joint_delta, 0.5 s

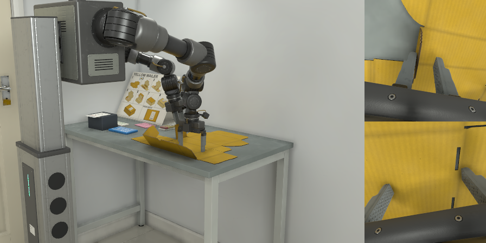R joints 75 1 -117 65 -59 -3 143, 532 -67 15, 0 0 -100, 23 -97 0, 110. L joints 75 15 -100 65 -57 -7 140, 622 118 73, 16 -19 -97, 2 -98 20, 28. Torso joints 826. Base. Camera -686 -1455 525, 63 75 -21, 77 -64 0

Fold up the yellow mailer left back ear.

R489496492483510503485501 L471293400130495726426499 T499 B500500500
